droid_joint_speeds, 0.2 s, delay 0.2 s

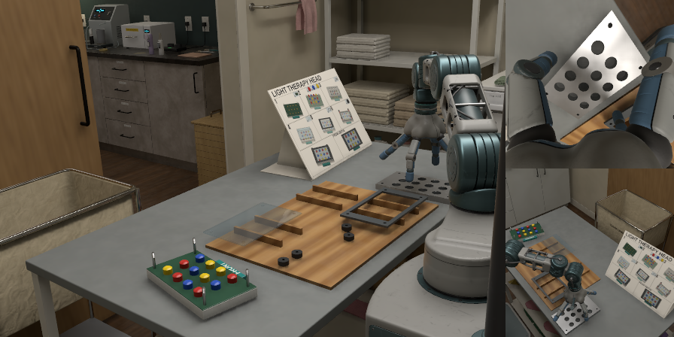R joints 77 -23 55 51 0 74 -144, 398 -585 65, 0 0 -100, 1 100 0, 146, tips 0 -83 158, 124 0 138, 0 82 158, -124 0 138. Torso joints 580. Base. Camera -276 959 634, 61 -73 -32, -78 -63 -5

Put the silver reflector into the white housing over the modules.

[0.16, -0.20, 0.18, 0.00, 0.00, -0.19, 0.04, 0.09, 0.000, 0.000, 0.000, 0.000, 0.000, 0.000, 0.000, 0.000, 0.000, 0.000, 0.000, 0.000, 0.001, 0.000, 0.000, 0.00]
